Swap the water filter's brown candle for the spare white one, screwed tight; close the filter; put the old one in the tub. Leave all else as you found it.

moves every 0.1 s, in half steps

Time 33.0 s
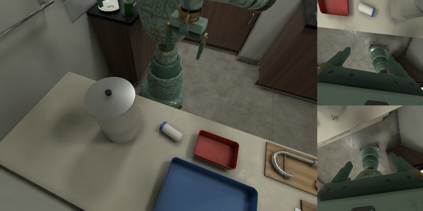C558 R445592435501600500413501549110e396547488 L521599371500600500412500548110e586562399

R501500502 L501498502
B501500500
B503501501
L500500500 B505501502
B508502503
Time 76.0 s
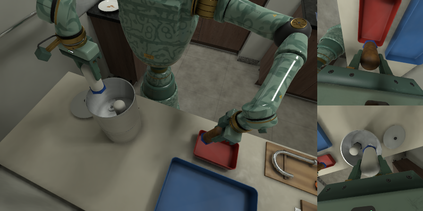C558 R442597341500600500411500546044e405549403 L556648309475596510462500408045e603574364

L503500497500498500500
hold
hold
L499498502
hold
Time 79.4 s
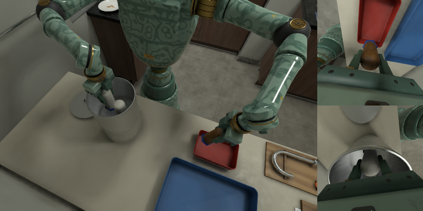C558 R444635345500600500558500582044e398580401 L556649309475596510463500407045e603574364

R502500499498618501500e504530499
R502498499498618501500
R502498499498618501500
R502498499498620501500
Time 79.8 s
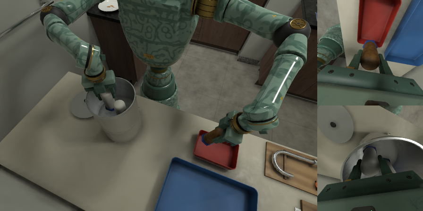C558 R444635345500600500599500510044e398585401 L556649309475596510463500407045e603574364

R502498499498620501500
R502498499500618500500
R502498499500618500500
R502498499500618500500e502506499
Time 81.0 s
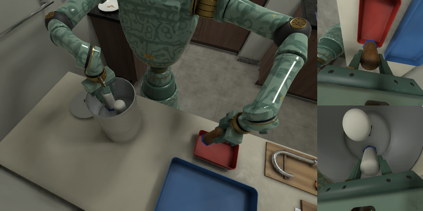C558 R444636345500600500426500432044e399590401 L556649309475596510463500407045e603574364

R502498501500538500500
hold
hold
R501498502500476500510
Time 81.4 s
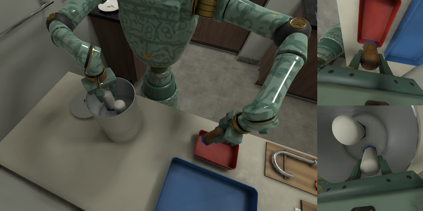C558 R444636345500600500416500446044e400591401 L556649309475596510462500407045e603574364

R501498502500448500508
R500500500500418500500
R501500502500396500500
R499500502500386500500
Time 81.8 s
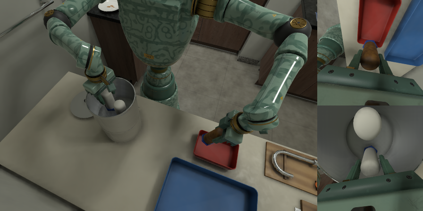C558 R444636345500600500456500410052e399588401 L556649309475596510463500407045e603574364

R499500502500384500500
R499498502500382500500
R500498500500382500500
R500498500500382500500
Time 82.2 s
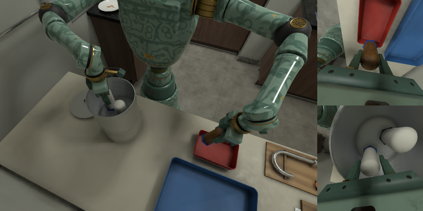C558 R444636345500600500539500408052e398582400 L556649309475596510463500407045e603574364

R501500502500382500500
R499498502500382500500
R499498502500382500500
R500498500500384500500
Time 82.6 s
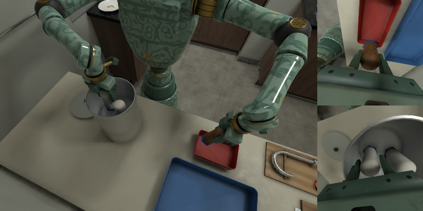C558 R444636345500600500595500469052e398577400 L556649309475596510463500407045e603574364

R500500500500382500500e502488499
R501500502500382500500
R499498502500382500500
R498498501500382500500
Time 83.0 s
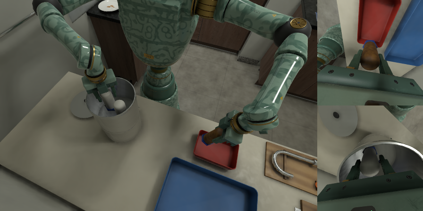C558 R444636345500600500591500542052e398573400 L556649309475596510463500407045e603574364

R501500502500382500500
R501500502500382500500
R501498502502382499500
R499498502502382499500
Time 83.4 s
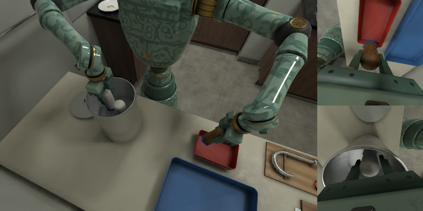C558 R444636345500600500517500599052e399570400 L556649309475596510463500407045e603574364

R498500501500384500500
R500500500500384500500
R501498502500386500500
R501498502500404500500
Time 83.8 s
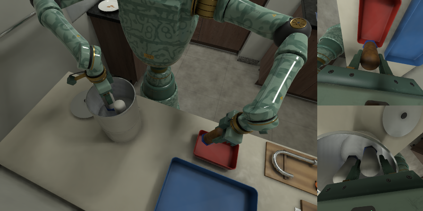C558 R444636345500600500438500579052e400567400 L556649309475596510463500407045e603574364

R501498502500432500500
R500498500500462500500
R501500502500490500488
R501500502500522500500
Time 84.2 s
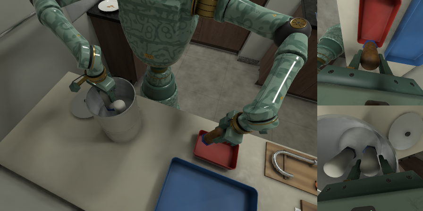C558 R444636345500600500416500555044e400566400 L556649309475596510463500407045e603574364

R499500502500550500500e496516499
R501500502500582500500
R501500502500606500495
R501500502500616500500
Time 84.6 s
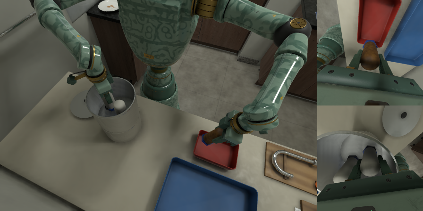C558 R444636345500600500447500585044e400568400 L556649309475596510463500407045e603574364

R501500502500618500500
R501500502500618500500
R501500502500618500500
R501500502500618500500
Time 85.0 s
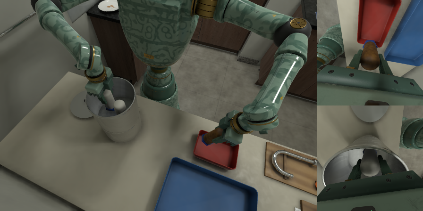C558 R444636345500600500539500592044e399571400 L556649309475596510463500407045e603574364

R501500502498618501500
R501498502498618501500
R501498502498618501500
R501498502498618501500
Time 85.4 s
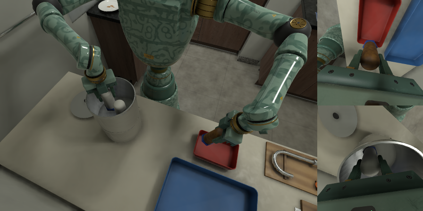C558 R444636345500600500595500531044e398574400 L556649309475596510463500407045e603574364

R501498502498618501500
R500498500498618501500
R502498499498618501500e500526500
R502498499498618501500
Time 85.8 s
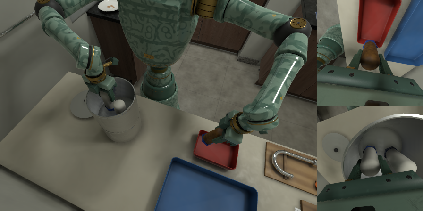C558 R444636345500600500586500448044e398578401 L556649309475596510463500407045e603574364

R502498501500618500500
R502498501500618500500
R502498501500618500500
R502498499500618500500
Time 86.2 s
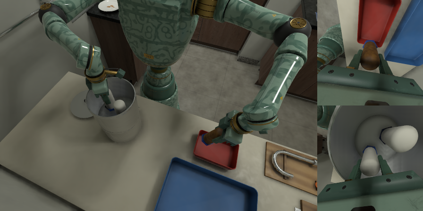C558 R444636345500600500527500404044e398583401 L556649309475596510463500407045e603574364

R502498499500616500500
R502498499500618500500
R502496501500614500500
R502496501498594501500e506526500
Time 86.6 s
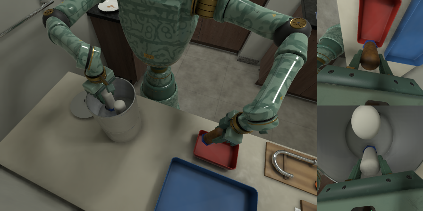C558 R444636345500600500438500422044e399588401 L556649309475596510463500407045e603574364

R502496499498568501500
R502498499498538501500
hold
hold
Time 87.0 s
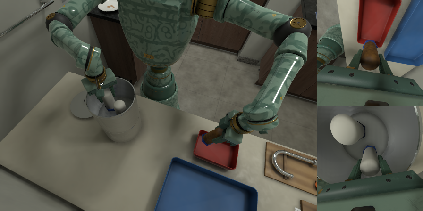C558 R444636345500600500416500446044e399591401 L556649309475596510463500407045e603574364

hold
R502496501500474500510
R502496501500448500508
R502498501498418501500
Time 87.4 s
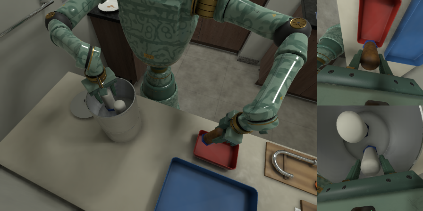C558 R444636345500600501426501432052e399590401 L556649309475596510463500407045e603574364

R500500500498396501500
R498500501500384500500
R499498502500382500500
R499500502500382500500
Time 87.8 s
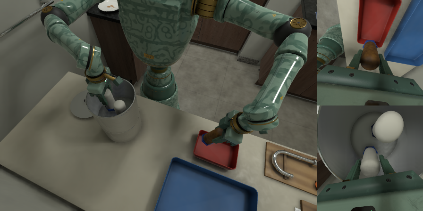C558 R444636345500600500497500400052e398584401 L556649309475596510463500407045e603574364

R499500502500382500500
R501498502501382502500
R501498502500382500500
R501498502500382500500
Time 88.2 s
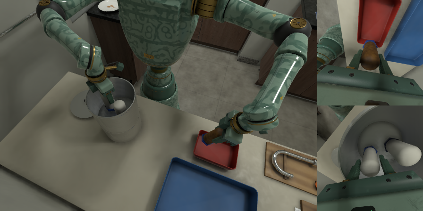C558 R444636345500600500574500432052e398579400 L556649309475596510463500407045e603574364

R498500501500382500500e500486500
R501500502500382500500
R501498502500382500500
R500498500500382500500
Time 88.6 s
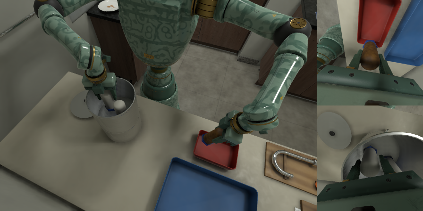C558 R444636345500600500599500512052e398575400 L556649309475596510463500407045e603574364

R499498502500384500500
R499498502500384500500
R499500502500382500500
R500500500500382500500
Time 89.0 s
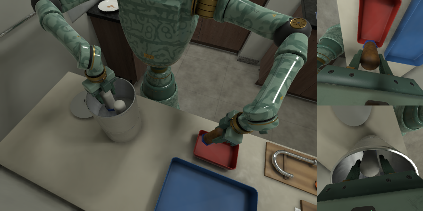C558 R444636345500600500557500582052e399571400 L556649309475596510463500407045e603574364

R501500502502382499500
R500498500500382500500
R501498502500382500500
R501498502500382500500
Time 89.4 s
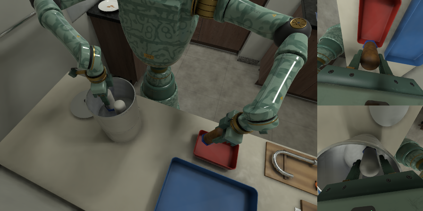C558 R444636345500600500475500597052e400568400 L556649309475596510463500407045e603574364

R501498502502386499500e502498499
R501500502502406499500
R498500501500432500500
R498498501500462500500
